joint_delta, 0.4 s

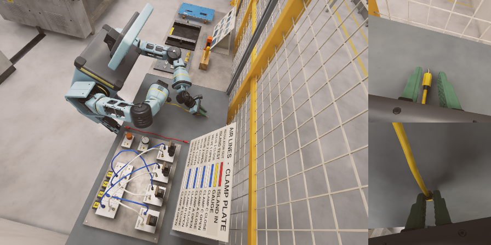R joints 139 17 -110 115 119 -62 85, 338 -5 38, -29 12 -95, -1 -99 -12, 15. L joints 122 6 -108 77 37 -65 -86, 710 -2 40, 82 2 -57, 2 -100 -1, 28. Torso joints 356. Base. Camera 604 -747 1062, -2 52 -85, 97 21 11

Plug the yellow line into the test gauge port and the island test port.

R499501500501499501499486 L477491485483478512517500 B500500500
